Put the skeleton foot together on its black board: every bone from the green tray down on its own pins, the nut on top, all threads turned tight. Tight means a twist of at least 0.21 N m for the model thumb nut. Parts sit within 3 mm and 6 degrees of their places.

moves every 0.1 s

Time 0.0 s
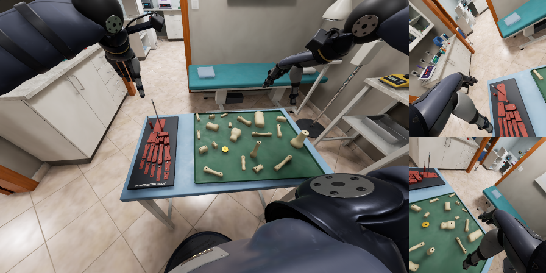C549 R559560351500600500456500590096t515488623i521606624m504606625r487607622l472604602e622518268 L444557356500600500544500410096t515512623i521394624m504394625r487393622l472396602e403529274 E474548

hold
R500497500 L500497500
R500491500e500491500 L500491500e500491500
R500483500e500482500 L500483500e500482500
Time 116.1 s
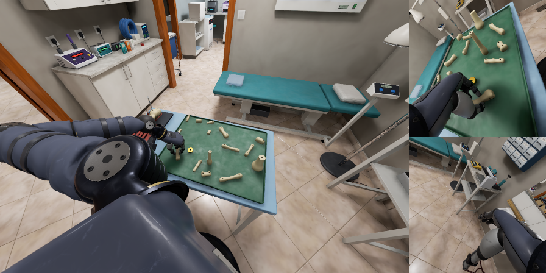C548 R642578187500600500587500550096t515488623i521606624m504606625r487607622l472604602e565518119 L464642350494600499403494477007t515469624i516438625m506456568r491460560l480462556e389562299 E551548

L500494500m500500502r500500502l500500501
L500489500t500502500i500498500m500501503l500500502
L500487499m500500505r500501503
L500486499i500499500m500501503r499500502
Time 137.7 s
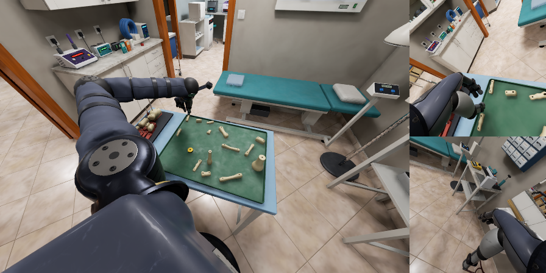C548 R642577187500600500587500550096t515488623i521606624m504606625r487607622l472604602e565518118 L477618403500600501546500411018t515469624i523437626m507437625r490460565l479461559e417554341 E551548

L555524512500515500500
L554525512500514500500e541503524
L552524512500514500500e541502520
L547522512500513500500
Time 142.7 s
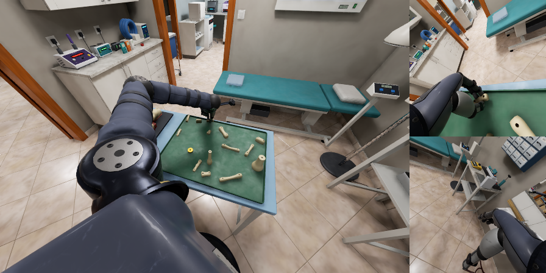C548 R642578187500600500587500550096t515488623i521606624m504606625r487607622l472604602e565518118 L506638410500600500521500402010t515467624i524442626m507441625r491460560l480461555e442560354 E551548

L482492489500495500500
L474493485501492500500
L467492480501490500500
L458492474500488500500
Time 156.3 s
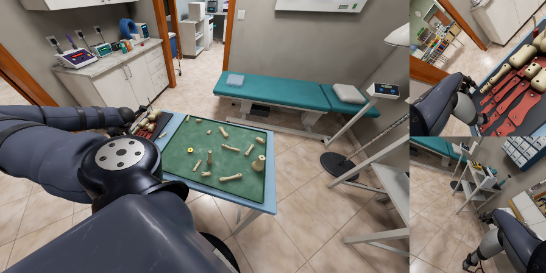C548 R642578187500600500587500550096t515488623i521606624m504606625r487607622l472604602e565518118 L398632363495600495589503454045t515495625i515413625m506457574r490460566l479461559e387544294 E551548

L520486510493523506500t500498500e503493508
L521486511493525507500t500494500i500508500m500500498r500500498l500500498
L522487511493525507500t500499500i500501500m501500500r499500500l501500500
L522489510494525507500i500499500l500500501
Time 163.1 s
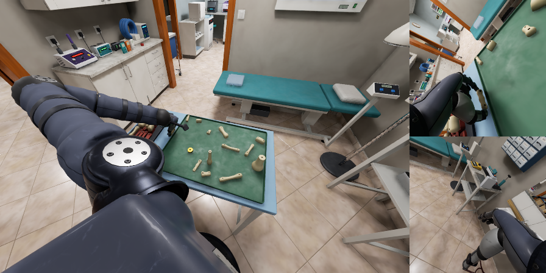C548 R642577187500600500587500550096t515488623i521606624m504606625r487607622l472604602e565518118 L452638384475596508476502403031t515485624i515422625m506456566r491460559l480462556e400546323 E551548

L516498503495485477500
L516498503497485477500
L516499503498486477500
L517499502499486477500
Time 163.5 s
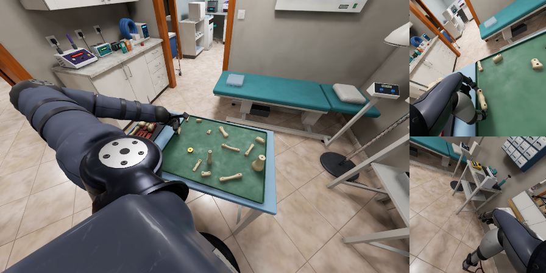C548 R642577187500600500587500550096t515488623i521606624m504606625r487607622l472604602e565518118 L461637386512599501501501400031t515485624i515422625m506456566r491460559l480462556e399548321 E551548

L517499501500485477500
L517499501502485477500
L516500501503486478500
L515501500504487479500
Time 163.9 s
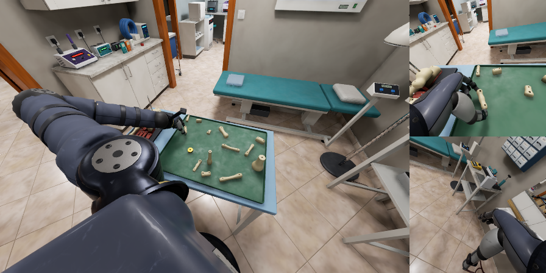C548 R642577187500600500587500550096t515488623i521606624m504606625r487607622l472604602e565518118 L469637387540591509520500402031t515485624i515422625m506456566r491460559l480462556e397552319 E551548

L511507500503490485500e498521495
L507512500502494491500e500517499
L503510500
hold
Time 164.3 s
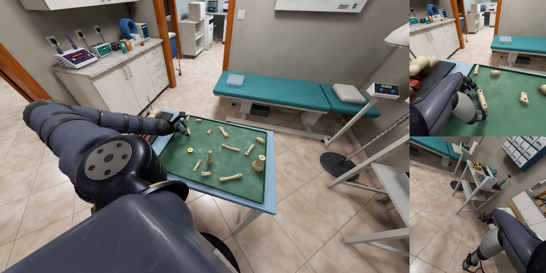C548 R642578187500600500587500550096t515488623i521606624m504606625r487607622l472604602e565518118 L473640387552584516530500405031t515485624i515422625m506456566r491460559l480462556e397559318 E551548

L500500500500500500500
hold
hold
L500504500500500501500
L500509500
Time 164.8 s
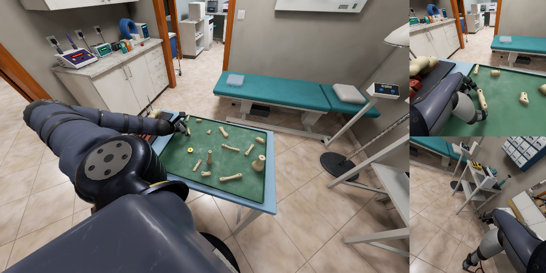C548 R642578187500600500587500550096t515488623i521606624m504606625r487607622l472604602e565518118 L473641387552584516530500405031t515485624i515422625m506456566r491460559l480462556e397559319 E551548

L500509500500500501500
L500506500e503496506
L500503500e504496506
Le501498502
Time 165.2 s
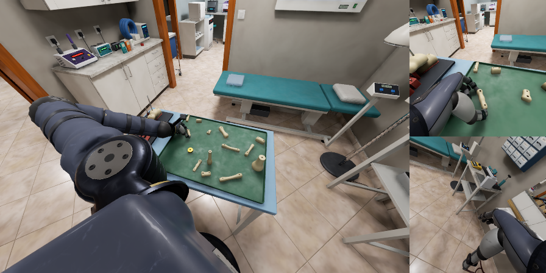C548 R642577187500600500587500550096t515488623i521606624m504606625r487607622l472604602e565518118 L473644387551584516530500405031t515485624i515422625m506456566r491460559l480462556e399559321 E551548

hold
hold
L500501500t500492499i500508499l500501501
L500501500499500501500t500497500i500503500l500500501
Lt500501500i500499500l500499500
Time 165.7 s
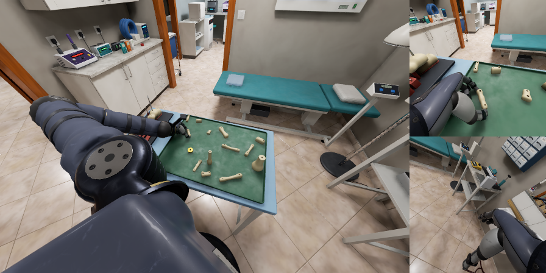C548 R642577187500600500587500550096t515488623i521606624m504606625r487607622l472604602e565518119 L473644387551585516530500405031t515485624i515422625m506456566r491459559l479462556e399559322 E551548

Lt500502500i501498500l500499500
Lt499504500i500497500
L500500500t499505500i500496500
L500495500t500507500i500495500m500500504r500500502l500500502
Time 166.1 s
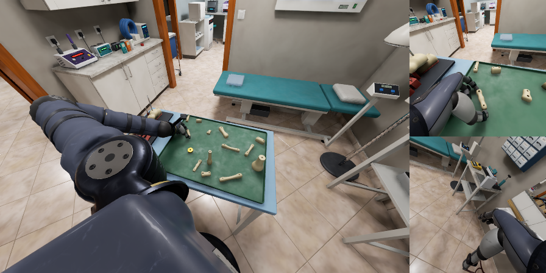C548 R642577187500600500587500550096t515488623i521606624m504606625r487607622l472604602e565518118 L473644387550585515530499405037t515489624i515417625m506456566r491459559l479461556e399558322 E551548

L500490500t500507500i500496500m500500506r500502503
L500486500t500503500m500500506r499501506
L501485500t499500500m500500505l500500502
L500483500t500499500
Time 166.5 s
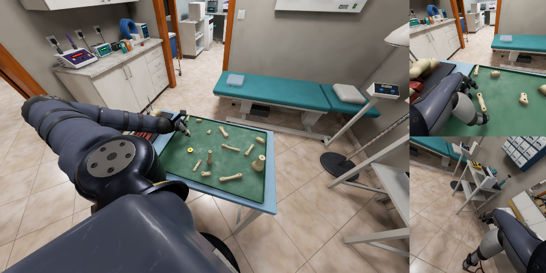C548 R642577187500600500587500550096t515488623i521606624m504606625r487607622l472604602e565518118 L473638387550585516530499405043t515493624i515414625m506457573r490461564l479461559e398557320 E551548

L500483500t500499500
L500489500r500499501
hold
hold
Lr500500501
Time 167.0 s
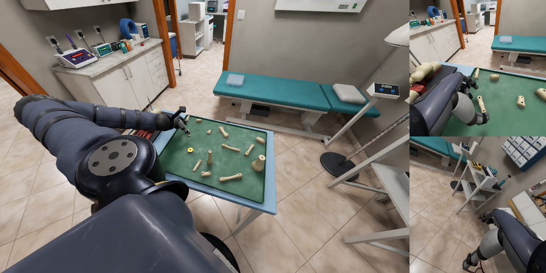C548 R642577187500600500587500550096t515488623i521606624m504606625r487607622l472604602e565518118 L473634387550585516530500405042t515493624i515414625m506457574r490460565l478461559e396555318 E551548

hold
Lt500502500i501497500m500500504
Lt500508501i503491501m499498521
Lt500515500i505485500m499478542
Lt500517498i506486499m500445545
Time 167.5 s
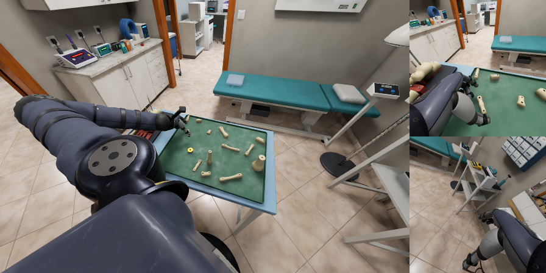C548 R642577187500600500587500550096t515488623i521606624m504606625r487607622l472604602e565518118 L473634387550585516530500405056t515501625i518405626m505454596r490460566l478461559e396555318 E551548

Li505491499m501446530
Li504494498m501459509
Li502497499m501482500
hold
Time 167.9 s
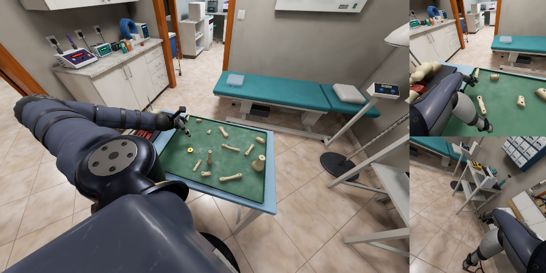C548 R642577187500600500587500550096t515488623i521606624m504606625r487607622l472604602e565518118 L473634387550585516530500405096t515512623i524395624m506397626r490460566l478461559e396555318 E551548

hold
hold
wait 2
L501498500500502503500t500490502i500509502m500505500
L502496500498504507500t500483502i500516502m500511500
